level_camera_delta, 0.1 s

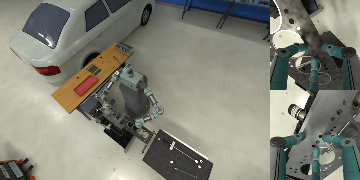R -511 1580 513, -9 99 -13, 57 16 81, 41, tips 0 -33 145, 22 16 144, -21 16 144. L -71 1565 326, -1 100 -1, 56 1 83, 38, tips 0 27 146, 23 -15 146, -22 -15 146. Base. Camera 2515, -7 87 49, 100 9 0

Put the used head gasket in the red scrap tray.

R541507456496500501485t500512496i490491495m509491495 L519496489500500499486t500488495i484510493m515511493 B500500500
